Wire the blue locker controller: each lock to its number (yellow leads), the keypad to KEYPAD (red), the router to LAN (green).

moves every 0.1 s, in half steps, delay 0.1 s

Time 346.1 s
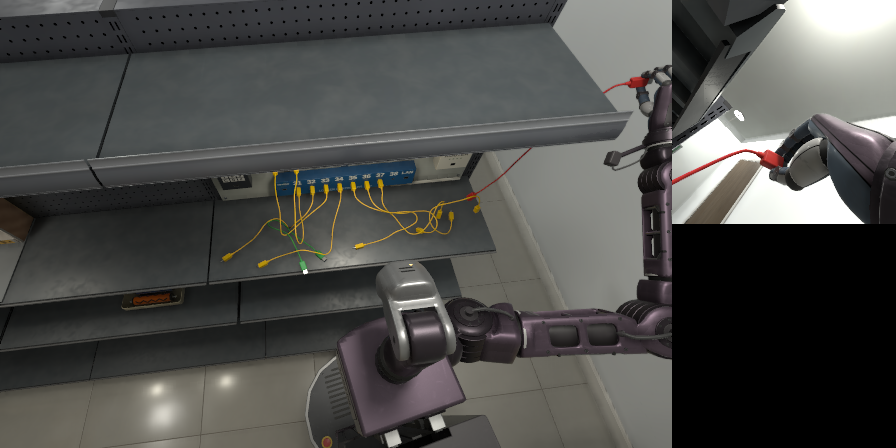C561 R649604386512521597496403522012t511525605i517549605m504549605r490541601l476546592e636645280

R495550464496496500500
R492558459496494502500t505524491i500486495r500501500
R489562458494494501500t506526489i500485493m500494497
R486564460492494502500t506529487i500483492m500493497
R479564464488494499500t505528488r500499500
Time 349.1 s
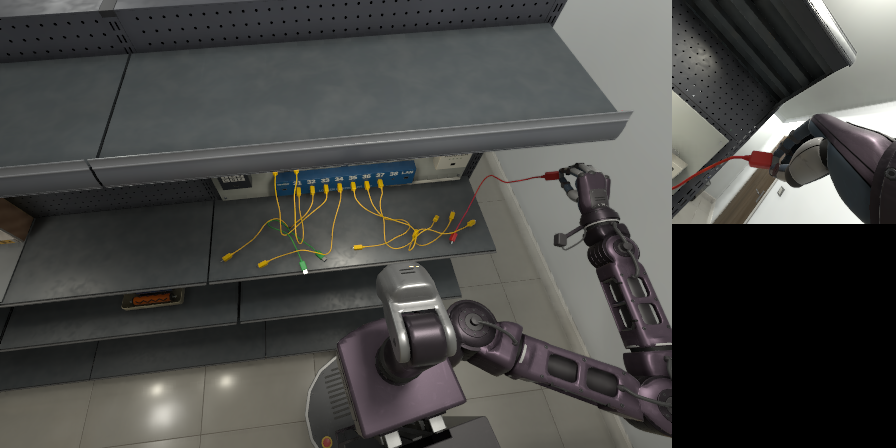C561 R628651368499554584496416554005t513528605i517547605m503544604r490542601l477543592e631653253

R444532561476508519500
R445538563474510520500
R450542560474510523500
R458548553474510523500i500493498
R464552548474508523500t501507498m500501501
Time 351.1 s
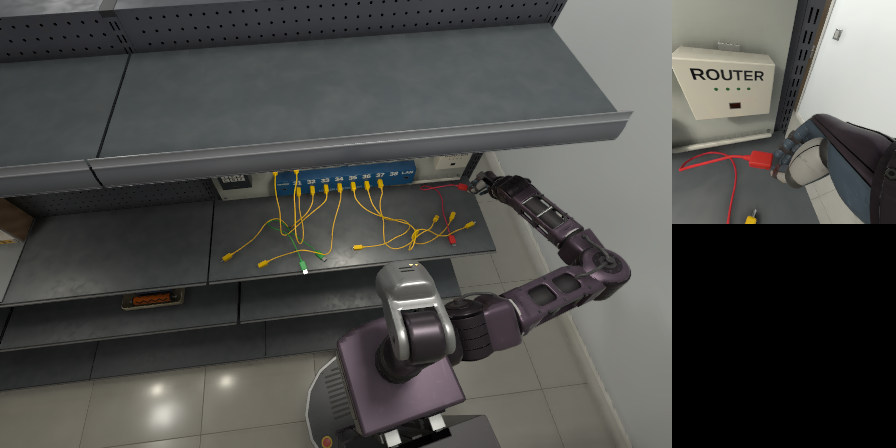C561 R605713403457588519554508584006t512528605i517548606m503545605r490542601l477543592e633660310

R496570502489504508500
R498552501494502505500
R499538498495502503500
R499526498
R499520498
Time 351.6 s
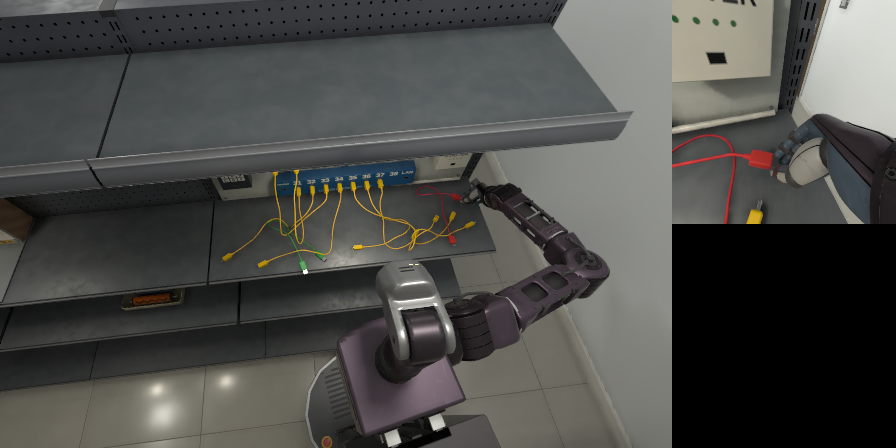C561 R605728403452587513556519581006t512528605i517548606m503545605r490542601l477543592e630670314

R497516499
R497512499t501505499i500495498
Rt500502500i500498500
Rt500499500i500501500m500501500r500501500l500501500
Rt500497500i500503500m500504500r500504500l500504500
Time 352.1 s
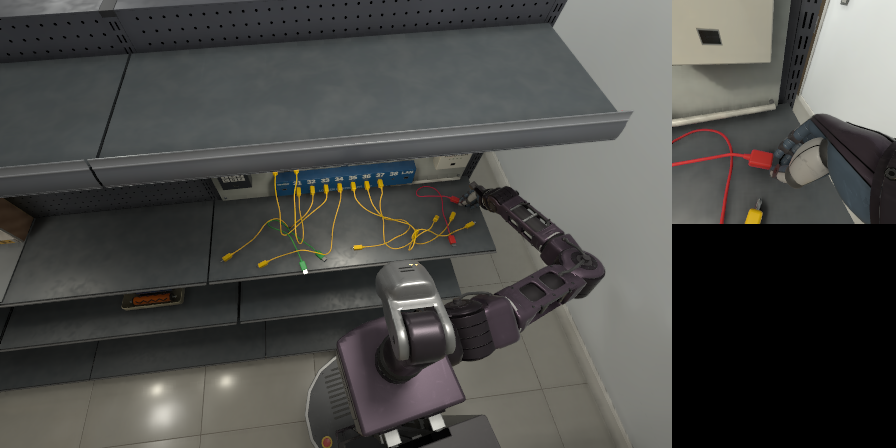C561 R605731403452587513556519581007t512527605i517548606m503545605r490542601l477543592e630671315

Rt500495499i500505499m500506500r500505500l500505500
Rt501492499i500510499m500510500r499511501l500513500
Rt501496500i500507500r499516501l500510500
R499500498t501499500i500504500r500517501
Rr500515502l500505500
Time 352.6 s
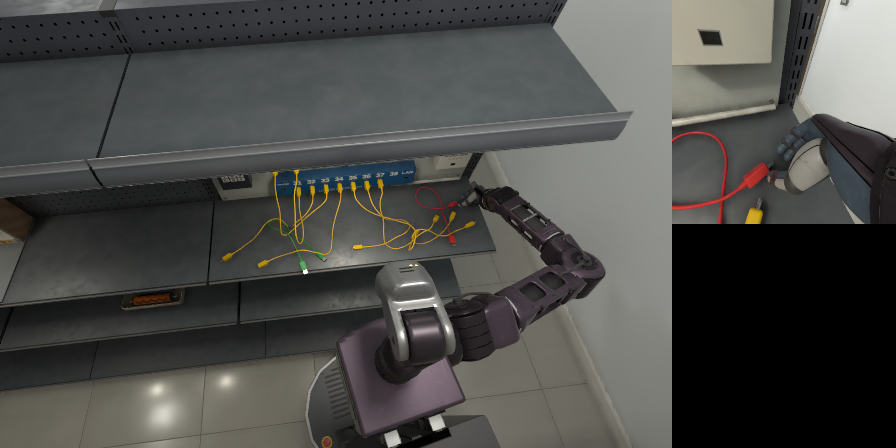C561 R605731403452587513556519581023t512520604i517557605m503555605r489552600l477555592e630671315

Rm500501501r500512502
Rr500509502
hold
Rr499507502
Rr499507503
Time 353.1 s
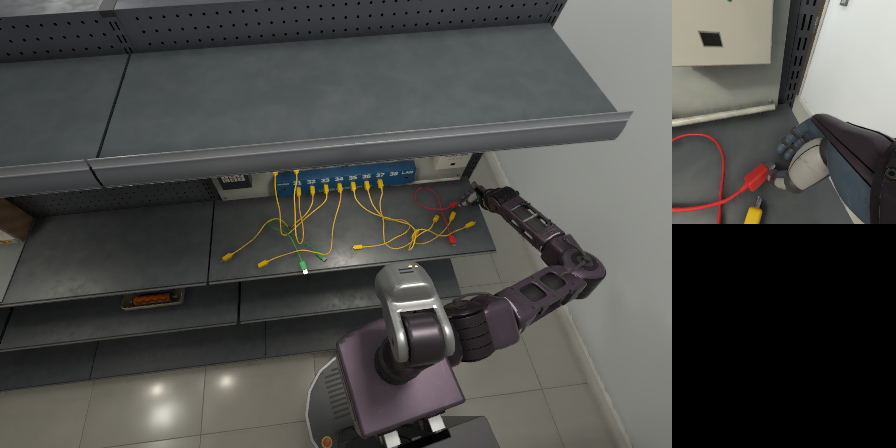C561 R605730403452587513556518581023t513521604i517557605m503557606r491558600l477559592e630671315

Rr499506503
Rr499506503
Rr498507503
Rr498507503
R496502502499500503500t500497500i500504500m500504500r498512502l500504500
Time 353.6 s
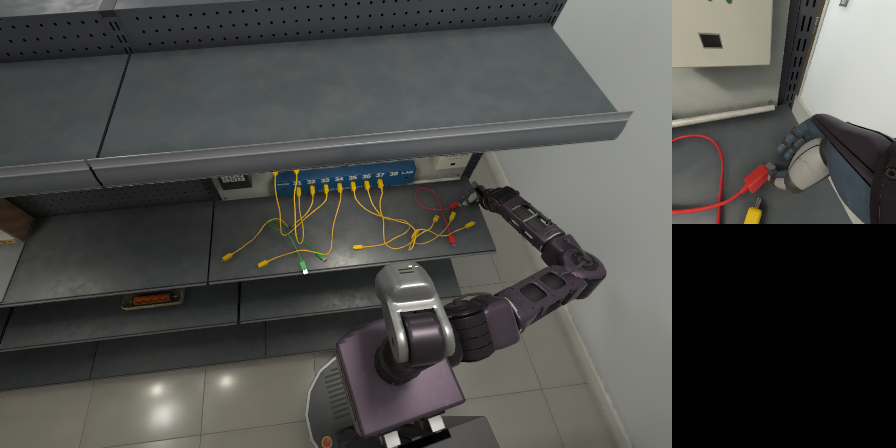C561 R605730403452587514556518581023t513521604i517557605m503557606r490557601l477559592e630671315

R497496499r498513502
R497484499t500497500i500503500r498513502
R498472501
R497466495503492496500t500503500i500498500m500498500r501494499l500498500
R498472483505480488500t500509499i500495499m500496499r502489499
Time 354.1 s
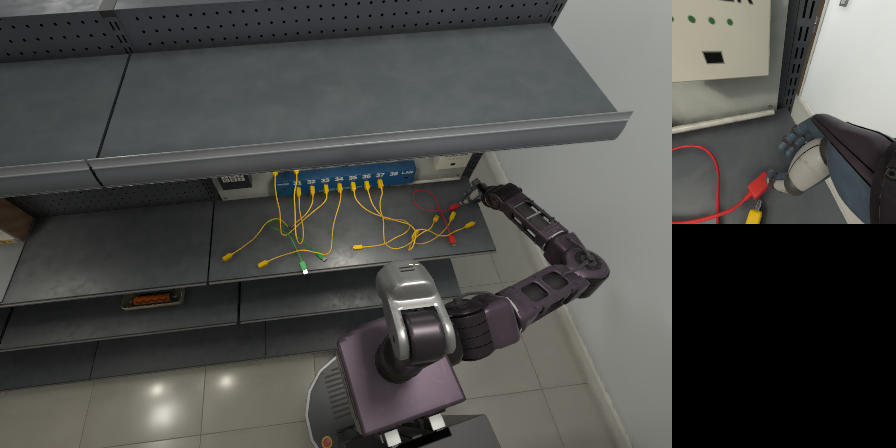C561 R605725403452587513555518582029t513519604i517560605m503560606r488569604l477562592e631668314

R499484471510468479500t500500501i500499500m500499500r501496498
R499500464510458472500t500505499i500497499m500498499r500495499
R500506462512454467500t500497500i500501500m500501500
R500506462512452467500t500498500m500499500
R498502461510452468500m500500501
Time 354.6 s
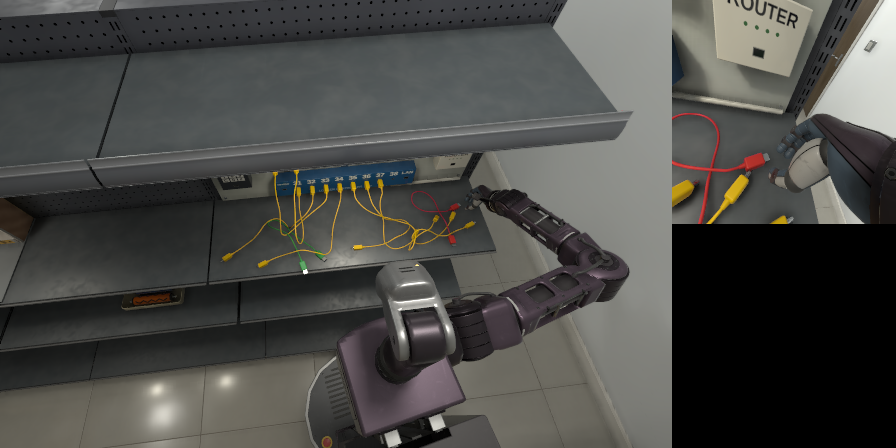C561 R606725396468594508529502596022t513523604i517557605m503558605r489559602l477560592e633660310

R498498461509452466500
R499492462509452466500
R499488462508452467500
R499486467506456468500m500500499
R499488471504462473500
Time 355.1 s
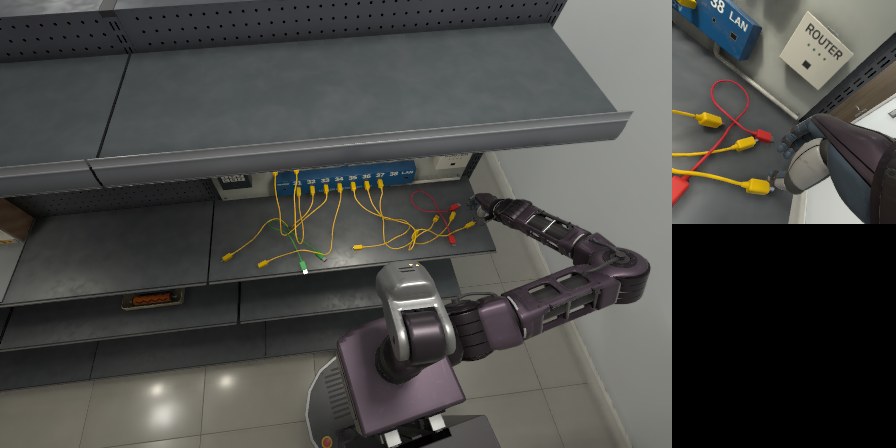C561 R608723386496600508483491598025t513521604i517558605m503558606r489558602l477560592e633648305

R497490477502468478500
R498494483502474483500
R496498488502482487500
R497502495
R498504496
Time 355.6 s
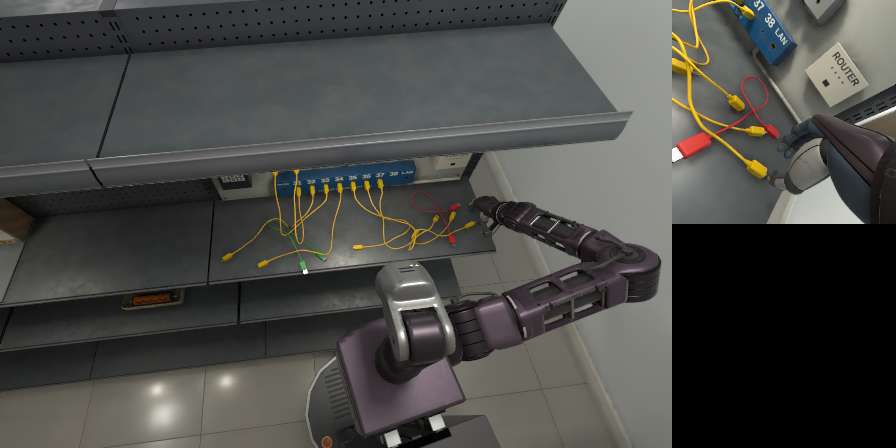C561 R608722382508599511463493592025t513521604i517558605m503558605r489558602l477560592e632642304

R498504496500500500500
hold
hold
R496500500
hold
hold
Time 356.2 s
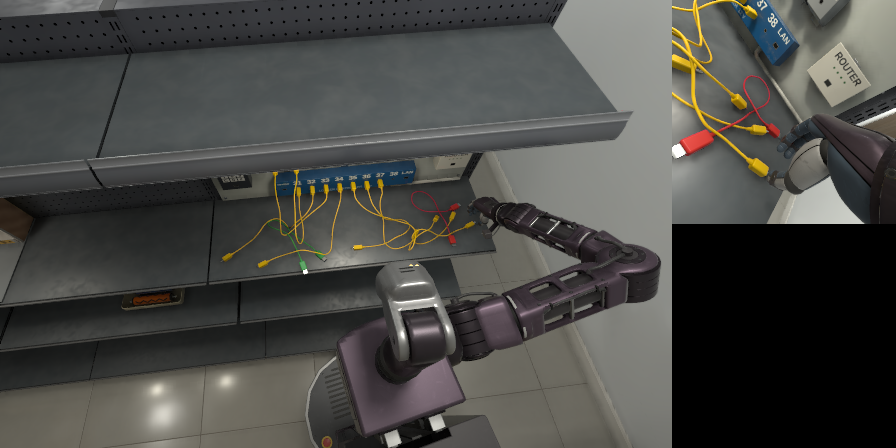C561 R608722382508599511463493592025t513521604i517558605m503558605r489558602l477560592e632643304

hold
hold
hold
R498500496
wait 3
R495512498499496498500
R494524497499492498500
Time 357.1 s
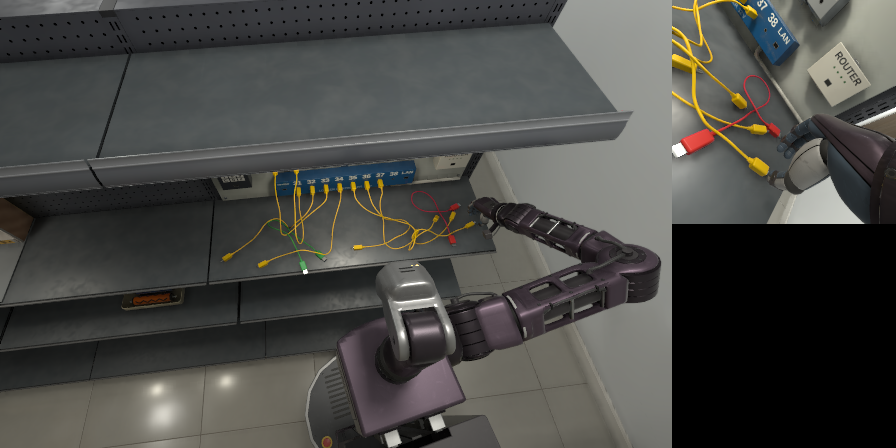C561 R609722382508599511462493592025t513521604i517558605m503558605r489558602l477560592e632642304

R494530497500490500500
R494530497500492500500
R494528497501492497500
R494526497501494497500
R495520498
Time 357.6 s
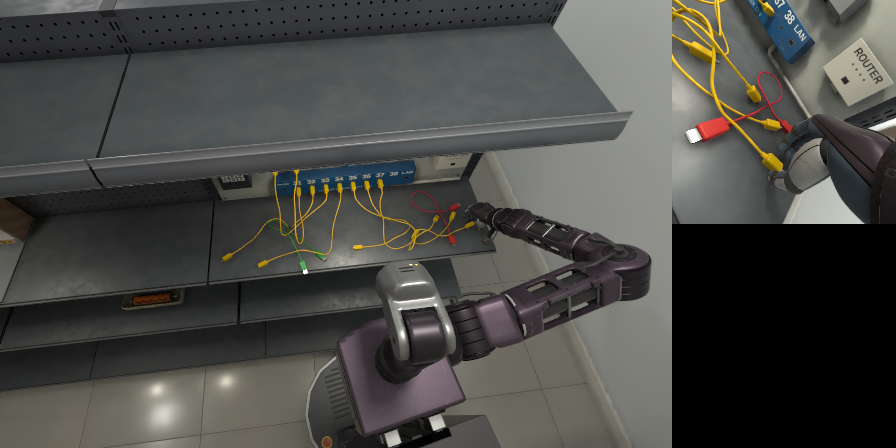C561 R608730381508599512455493589025t513521604i517558605m503558605r489558602l477560592e633648306

R498514501
R498510501
hold
hold
R498506501
